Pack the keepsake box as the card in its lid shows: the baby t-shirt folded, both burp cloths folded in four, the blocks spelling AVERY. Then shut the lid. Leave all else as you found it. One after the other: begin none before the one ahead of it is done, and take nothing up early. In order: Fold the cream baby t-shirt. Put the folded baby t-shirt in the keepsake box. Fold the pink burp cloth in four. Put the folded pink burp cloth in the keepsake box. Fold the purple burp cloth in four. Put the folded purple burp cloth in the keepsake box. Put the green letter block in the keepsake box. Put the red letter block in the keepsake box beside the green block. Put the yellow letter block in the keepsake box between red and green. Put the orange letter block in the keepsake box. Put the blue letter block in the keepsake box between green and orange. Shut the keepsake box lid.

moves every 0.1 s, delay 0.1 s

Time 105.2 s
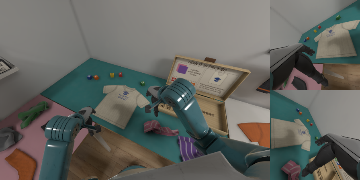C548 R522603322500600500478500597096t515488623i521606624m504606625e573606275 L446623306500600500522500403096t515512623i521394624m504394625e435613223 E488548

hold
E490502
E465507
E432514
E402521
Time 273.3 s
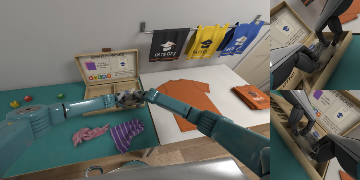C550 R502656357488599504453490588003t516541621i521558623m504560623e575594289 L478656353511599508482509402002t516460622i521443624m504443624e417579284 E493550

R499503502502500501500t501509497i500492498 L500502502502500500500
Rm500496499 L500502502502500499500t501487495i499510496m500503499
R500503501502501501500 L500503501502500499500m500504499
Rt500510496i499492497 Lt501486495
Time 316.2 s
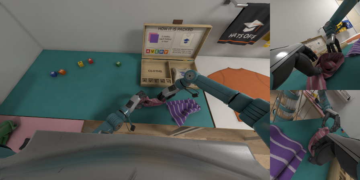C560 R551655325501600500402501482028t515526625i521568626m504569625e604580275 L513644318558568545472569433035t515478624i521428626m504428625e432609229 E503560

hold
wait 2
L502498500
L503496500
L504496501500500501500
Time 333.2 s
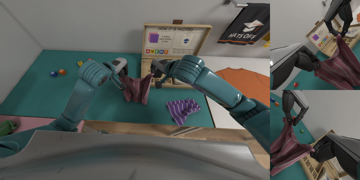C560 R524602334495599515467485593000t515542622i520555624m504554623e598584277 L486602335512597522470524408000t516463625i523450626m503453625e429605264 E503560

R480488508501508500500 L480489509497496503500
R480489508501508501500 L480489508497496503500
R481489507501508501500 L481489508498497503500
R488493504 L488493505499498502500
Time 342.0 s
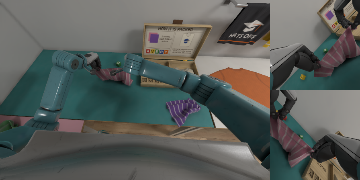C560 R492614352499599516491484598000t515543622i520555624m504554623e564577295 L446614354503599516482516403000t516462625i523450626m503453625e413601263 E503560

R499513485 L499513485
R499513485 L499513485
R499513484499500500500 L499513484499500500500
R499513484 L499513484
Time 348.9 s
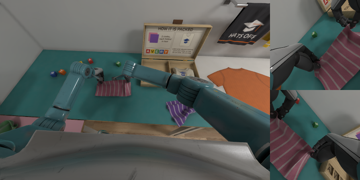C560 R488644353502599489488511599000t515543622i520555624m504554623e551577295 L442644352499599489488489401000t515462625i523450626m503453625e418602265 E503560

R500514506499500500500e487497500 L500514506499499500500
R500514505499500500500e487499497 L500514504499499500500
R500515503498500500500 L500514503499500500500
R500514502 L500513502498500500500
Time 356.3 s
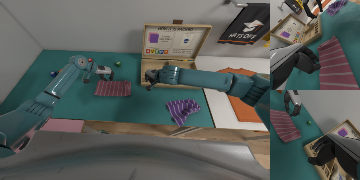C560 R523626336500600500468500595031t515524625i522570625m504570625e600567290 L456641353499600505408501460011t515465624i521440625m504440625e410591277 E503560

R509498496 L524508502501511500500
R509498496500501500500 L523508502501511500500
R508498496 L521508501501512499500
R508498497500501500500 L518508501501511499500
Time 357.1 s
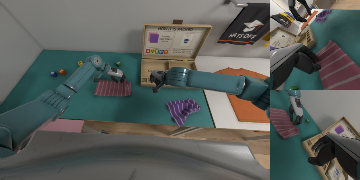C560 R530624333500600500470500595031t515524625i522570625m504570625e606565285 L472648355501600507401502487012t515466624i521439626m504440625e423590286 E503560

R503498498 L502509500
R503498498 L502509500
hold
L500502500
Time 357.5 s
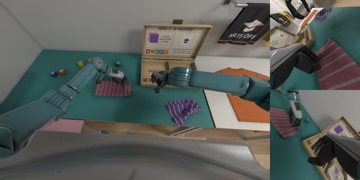C560 R531624332500600500470500595031t515524625i522570625m504570625e607565284 L473652355501600507401502487012t515466624i521439626m504440625e425591286 E503560

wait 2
L500500500
L500502500
L500505500
L500506500
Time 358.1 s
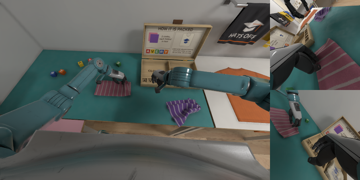C560 R531623332500600500470500595031t515524625i522570625m504570625e608565284 L473652355501600507401502487012t515466624i521439626m504440625e425591286 E503560

L500506500
L500505500
L500505500
L500506500
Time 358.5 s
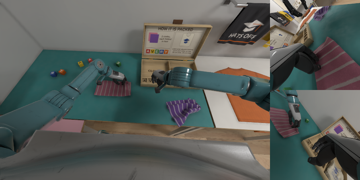C560 R531623332500600500470500595031t515524625i522570625m504570625e608565284 L473655355501600507401502487012t515466624i521439626m504440625e426591286 E503560

L500500500
Li500499500
hold
hold
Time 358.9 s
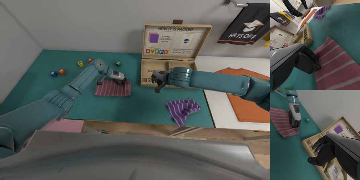C560 R531623332500600500470500595031t515524625i522570625m504570625e608565284 L474655355501600507401502487012t515466624i521439626m504440625e426591286 E503560

hold
hold
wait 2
L499501500500500499500
hold
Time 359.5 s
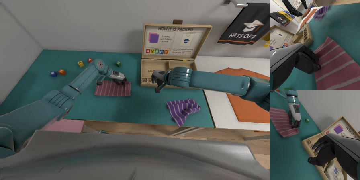C560 R531623332500600500470500595031t515524625i522570625m504570625e608565284 L474655355501600507401502487012t515466624i521439625m504440625e426591287 E503560

L500501500t500503500i499497500m500497500
L501501500500500499500
L502501500500500498500t500504500i499496500m500497500
L503501500t500505500i500494500m500496500
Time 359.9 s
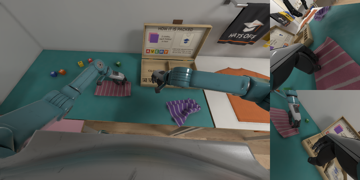C560 R531623332500600500470500595031t515524625i522570625m504570625e608565285 L474655355503600507401504487015t515468624i521438625m504438625e426591286 E503560

L503501500500500500500t500505500
L503501500t501507500i501495500m500495500
L503501501500500501500t501507501
L503501501t501508501i500497501m500495501
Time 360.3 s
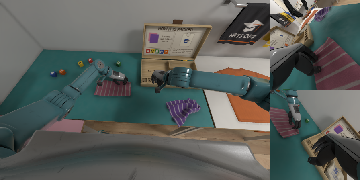C560 R531623332500600500470500595031t515524625i522570625m504570625e608565285 L475655355504600507401505487025t514473624i521433625m504434625e427591287 E503560

L502501500t501508501i500497500m500496500
L502501500t501509500i500496500m500495500
L503501500t501507500m500498500
L503502500500500501500t501509500i500495500m500496500
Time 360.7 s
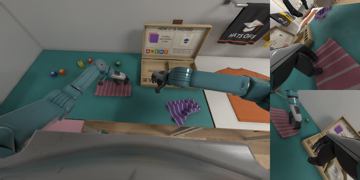C560 R531623332500600500470500595031t515524625i522570625m504570625e608565285 L476655355503600508401504487036t515480624i521429625m504429625e428591287 E503560

L503501500m500497500
L503501500t501509500i500495500m500495500
L503501501i500496500m500496500
L502501501t501508500i500493500m500495500
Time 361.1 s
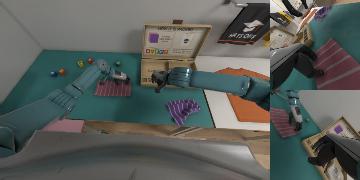C560 R531623332500600500470500595031t515524625i522570625m504570625e607565285 L477655355502600508401503487047t515486624i521424625m504425625e429591287 E503560

L502501500i500494500m500496500
L502501500t500507500i500492500m500495500
L502501500i500493500m500496500
L502501501t500506499i500492500m500495500
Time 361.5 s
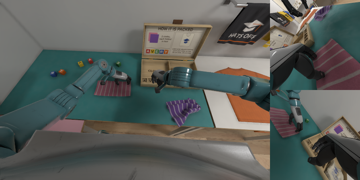C560 R531623332500600500470500595031t515524625i522570625m504570625e608565285 L479655355502600508401503487059t515492624i521418625m504420625e430591288 E503560

L503501501t501506499i500493500m500495500
L503500500500500501500t501506499i500493499m500495500
L503500500t500506500i500493500m500495500
L503500501m500495500
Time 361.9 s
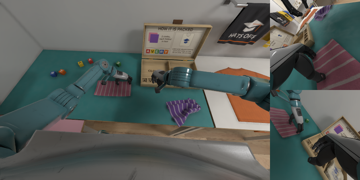C560 R531623332500600500470500595031t515524625i522570625m504570625e608565284 L480655356501600507401502487071t516498623i521409625m504414625e431591288 E503560

L503501501t499501501i500498500m500493500
L503501500t499501501i500502500m500493500
L503500500t500502501i500501500m500492500
L503501500i500499500m501492500
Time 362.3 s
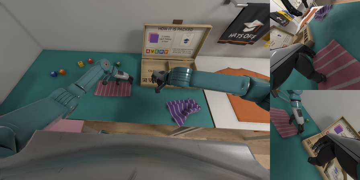C560 R531623332500600500470500595031t515524625i522570625m504570625e608565285 L481655356501600507401502487080t515502624i521405625m504408625e432591288 E503560

L503501501t500501500m500498500
Lm500501500
L500501500t500496501i500504501
Lt500489501i500509501m500504500
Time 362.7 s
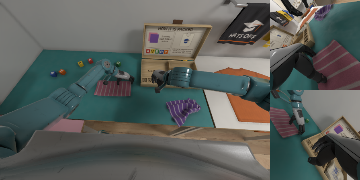C560 R531623332500600500470500595031t515524625i522570625m504570625e608565285 L482655356501600507401502487086t515504624i521405625m504402625e432590289 E503560

Lt500484502i500512501m500505501
Li500508500m500504500
L500499500t501493501i500503500m500502500
L500497500499500500500t501502500i500495500m500499500
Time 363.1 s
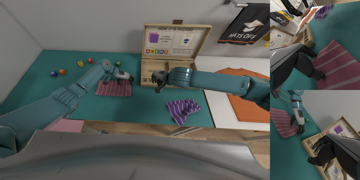C560 R531623332500600500470500595031t515524625i522570625m504570625e608565285 L482655356501600508401502487068t514494626i521415626m504407626e432590289 E503560

L500494500498500500500t501509499i500490500m500497500
L500492500t500511498i500489499m500496500
L500491500499500500500
L500492500
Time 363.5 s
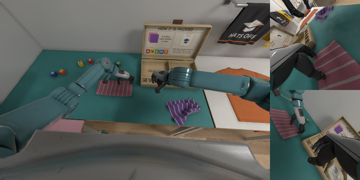C560 R531623332500600500470500595031t515524625i522570625m504570625e608565284 L482653356500600506401501487077t515498625i521407626m504405625e432590289 E503560

L498492501498500500500i500499500
L496492500t500499500i500502500m500501500
L491491499499500500500t500493500i500507500m500506500
L485491497499501500500t500488500i500513500m500512500
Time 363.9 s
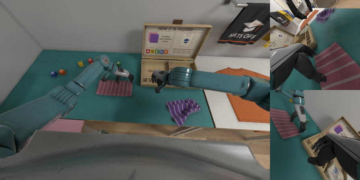C560 R531623332500600500470500595031t515524625i522570625m504570625e608565284 L481649356500600504401501487083t515502624i521404625m504404625e431589290 E503560

L480491496499502500500t500487500i500513500m500512500
L477491496499503500500t500495500i500506500m500510500
L475491496t500496500i500504500m500505500
L474491495498502500500t500499500m500501500
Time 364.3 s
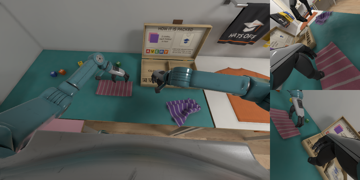C560 R531623332500600500470500595031t515524625i522570625m504570625e608565284 L473645354500600503401500490058t515490624i521418625m504417625e424589288 E503560

L474491495498503500500t500493500i500505500m500501500
L475491496t500500501i500501500
L475492496499502500500t500494500i500504500m500504500
L474493496499502500500t500501500i500501500m500501500
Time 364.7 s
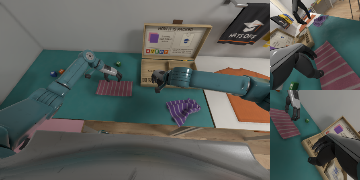C560 R531623332500600500470500595031t515524625i522570625m504570625e608565284 L462641352500600501400500493052t515486624i521421625m504419625e417588286 E503560

L474495496499502500500t500494500i500506500m500506500
L474498496499502500500t500490500i500510500m500510500
L474501496500502500500t500488500i500510500m500512500
L473502496500502500500t500494500i500505500m500505500
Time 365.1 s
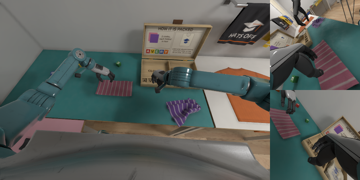C560 R531623332500600500470500595031t515524625i522570625m504570625e608565284 L451639350501600500400501496042t515482625i521426625m504425626e411586285 E503560

L473503496500502500500t500496500i500503500m500504500
L473503497500502500500t500498499i500502499
L474503497t500492498i500506499m500504499
L474503497500502501500t500497499i500502500m500501499
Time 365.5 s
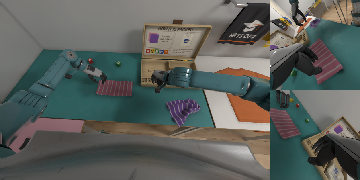C560 R531623332500600500470500595031t515524625i522570625m504570625e608565284 L439640348501600500400501499027t515475625i521433625m504432626e406585283 E503560

L480503497t500493499i500504500m500502499
Lt500503501i500497501m500499501
Lm500499501
hold
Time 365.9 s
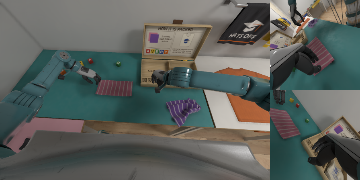C560 R531623332500600500470500595031t515524625i522570625m504570625e608565284 L431641347500600500400500501019t515469623i521436625m504434625e403583282 E503560

Li500499500
L500500500
L501501500t500499500m500501500
L504504500500501499500
L507507501
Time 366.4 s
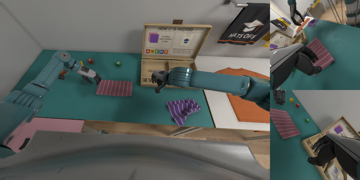C560 R531623332500600500470500595031t515524625i522570625m504570625e608565284 L432642347500600500400500501025t515473624i521433625m504433626e403583282 E503560

L508509501500501499500
L508510501500502499500
L508510501500502498500t500501500
L507509501
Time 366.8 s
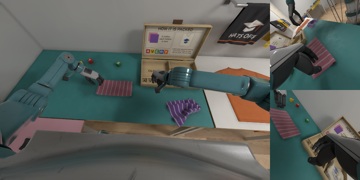C560 R531623332500600500470500595031t515524625i522570625m504570625e608565284 L435645348502600500400502504024t515472624i521433625m504434625e406584284 E503560

L505510500500501499500
L504510500
L503510501
L502510500
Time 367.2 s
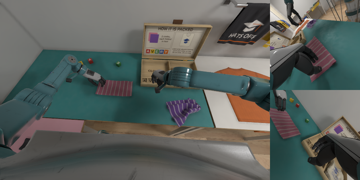C560 R531623332500600500470500595031t515524625i522570625m504570625e608565284 L438650348504600500400504505025t515473624i521433625m504434625e409585285 E503560

L501506500
L500502500
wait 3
L500503500
L500505500
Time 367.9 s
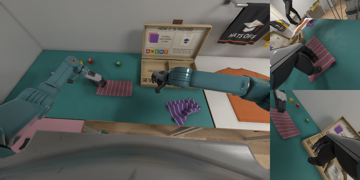C560 R531623332500600500470500595031t515524625i522570625m504570625e608565284 L438652348503600500400503505025t515473624i521433625m504434625e411585286 E503560

L500506500
L500506500
L500506500
L500505500
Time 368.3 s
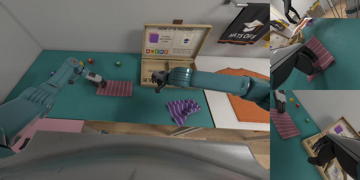C560 R531623332500600500470500595031t515524625i522570625m504570625e608565284 L438654348503600500400503505025t515473624i521433625m504434625e412585286 E503560

L500505500
L500500500
Lt499500500
hold
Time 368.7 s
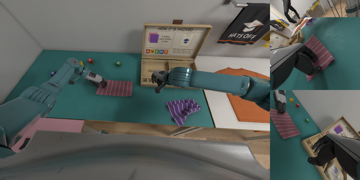C560 R531623332500600500470500595031t515524625i522570625m504570625e607565285 L438655348503600500400503505024t516473624i521433625m504434625e413585287 E503560

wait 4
L500502499
hold
L500502500t500500501
L500503500
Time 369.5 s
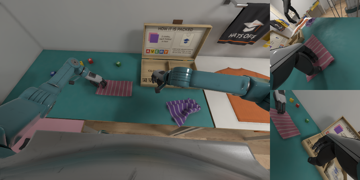C560 R531623332500600500470500595031t515524625i522570625m504570625e608565285 L438655348503600500400503505024t515472624i521433625m504434625e413585287 E503560

hold
L501503499t500498500i500501500m500501500
L502503499t501491498i500505499m500503499
L503503499t501485496i500509498m500505498
L503503499t502484495i500510497m500506498
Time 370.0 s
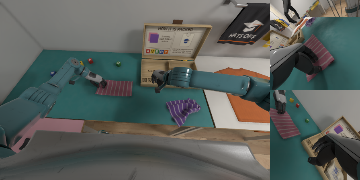C560 R531623332500600500470500595031t515524625i522570625m504570625e608565285 L438655348503600500400503505021t515471625i521435625m504435625e413585287 E503560

L503502499i500508498
L503501500t501493498m500503500
L503502500m500502500
L503502500i499503499m500502500
